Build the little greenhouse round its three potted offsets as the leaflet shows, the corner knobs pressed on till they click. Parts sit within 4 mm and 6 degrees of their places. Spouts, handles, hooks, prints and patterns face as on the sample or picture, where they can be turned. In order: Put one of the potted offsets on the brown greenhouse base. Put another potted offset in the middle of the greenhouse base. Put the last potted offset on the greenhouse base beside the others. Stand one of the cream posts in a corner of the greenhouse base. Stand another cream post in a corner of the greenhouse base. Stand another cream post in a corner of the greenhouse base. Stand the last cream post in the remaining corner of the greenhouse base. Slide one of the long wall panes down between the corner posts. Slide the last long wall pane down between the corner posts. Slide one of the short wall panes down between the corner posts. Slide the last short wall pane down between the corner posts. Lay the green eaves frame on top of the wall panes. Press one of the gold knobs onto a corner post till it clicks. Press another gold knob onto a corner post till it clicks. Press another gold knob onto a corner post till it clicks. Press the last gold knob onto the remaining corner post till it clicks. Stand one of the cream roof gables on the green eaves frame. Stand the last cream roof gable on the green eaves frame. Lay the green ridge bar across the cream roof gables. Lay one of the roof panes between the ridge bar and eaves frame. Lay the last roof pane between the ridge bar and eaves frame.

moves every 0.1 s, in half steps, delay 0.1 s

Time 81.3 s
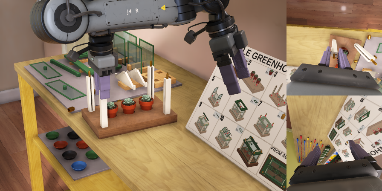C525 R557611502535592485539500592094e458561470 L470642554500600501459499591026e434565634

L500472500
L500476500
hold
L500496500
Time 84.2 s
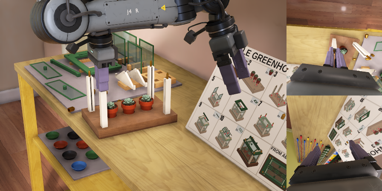C525 R557611502535592485539500592094e458562470 L469637554500600501459500591010e433565635

L497454516499502502500
L493462534498506504518
L488472560500512504500
L485482587499516506500
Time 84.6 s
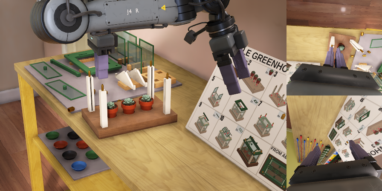C525 R557611502535592485539500592094e458562470 L469627558499600499461500592010e429564639

L486490605498520510500
L484496615498522510500
L483500617498526510500
L484502620498528510500e387456434
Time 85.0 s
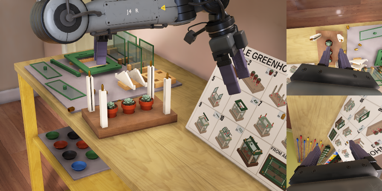C525 R557611502535592485539500592094e458562470 L466624580492600498474500597028e407556644

L486504619500530511500
L486506621500532511500
L487506621501534512500
L487508621501536512500
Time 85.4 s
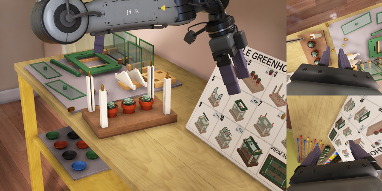C525 R557611502535592485539500592094e458562470 L462625607484599499498500600028e386548624

L491508623502538510500
L490508620502538510500
L492508621501538507500
L496510621502538505500
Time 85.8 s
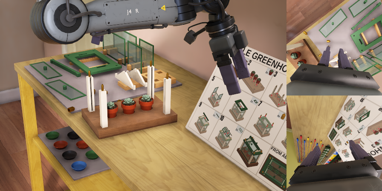C525 R557611502535592485539500592094e458562470 L459626634476597506526501597028e389549611

L499510620501538503500
L501510621500536500500
L502512619499534497500
L503512620500534496500
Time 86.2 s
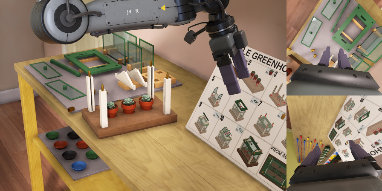C525 R557611502535592485539500592094e458562470 L457628662477596513552502585028e397555611

L503510620496534494500
L503512620493530490500
L505514616491526490500e568524559
L505512616490524489500e567516580
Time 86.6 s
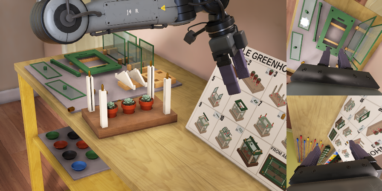C525 R557611502535592485539500592094e458562470 L458631689485598514572501569028e410562618

L508512615488522488500e567508596
L510516610485518489500
L510516594487514490500
L509516574490510493500
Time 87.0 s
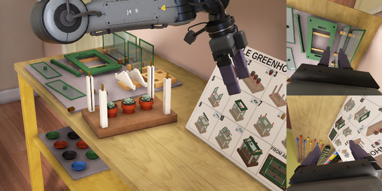C525 R557611502535592485539500592094e458562470 L459635714496600506583500556028e425563640

L505524542493504497500
L505526518496502498500
L501518503
hold
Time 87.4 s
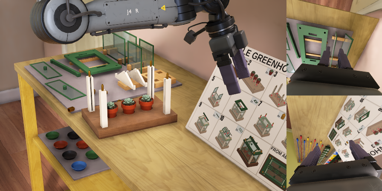C525 R557611502535592485539500592094e458562470 L461639725500600500586501552028e428558654

hold
hold
hold
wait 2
L503516497
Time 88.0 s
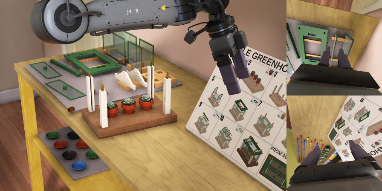C525 R557611502535592485539500592094e458562470 L461640725500600500586500552028e427558654

L505530494
L506534492501498498500
L506532492
L504532491
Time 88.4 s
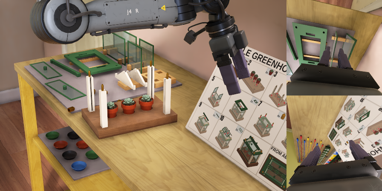C525 R557611502535592485539500592094e458562470 L462645724500600500585500552028e426558655

L505532494
L505530494
L505524494
L502512496
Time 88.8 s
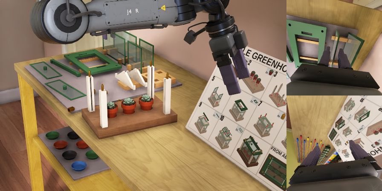C525 R557611502535592485539500592094e458562470 L463652722500600500585500552028e427558655

hold
L500500500
L500500500500500500472
hold
hold
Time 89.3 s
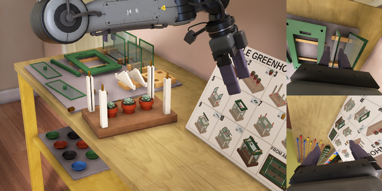C525 R557611502535592485539500592094e458562470 L463654722500600500585500552028e427558656

hold
hold
hold
hold
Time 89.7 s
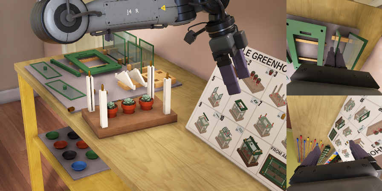C525 R557611502535592485539500592094e458562470 L463654722500600500585500552007e427558656

hold
L500482500
L502462501e499508482
L500452500
L500452496499502502500
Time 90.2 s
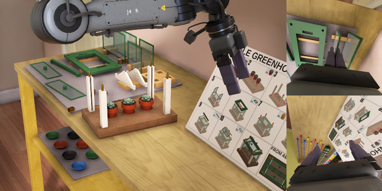C525 R557611502535592485539500592094e458562470 L463648722500600500585499552007e426559654

L499454482504512506500
L498458464509522509500
L499466438514534513500
L501470419519544517500
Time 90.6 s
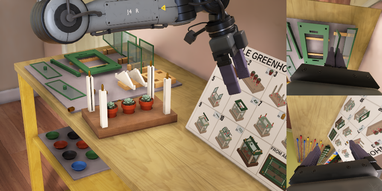C525 R557611502535592485539500592094e458562470 L463638716495600506591501541007e424561647

L505474410521550516500
L510476408521554512500
L516476404518556508500
L519478399517556506500
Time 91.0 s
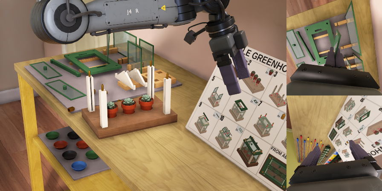C525 R557611502535592485539500592094e458562470 L465632696490596526600509504007e402555640

L522480396514556504500e441406607
L522480396510556502500e486412621
L527478391504554500500e528424624
L526478389500552500500e560444615
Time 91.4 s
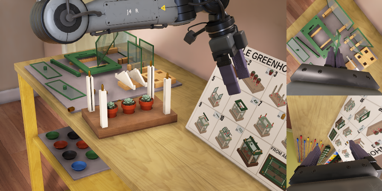C525 R557611502535592485539500592094e458562470 L469627672502593537592513463007e390536662

L527476391496548500500e571470582
L529474390493544501500e565498546
L530474389489540504500e538526504
L533474388484536506500e502550457
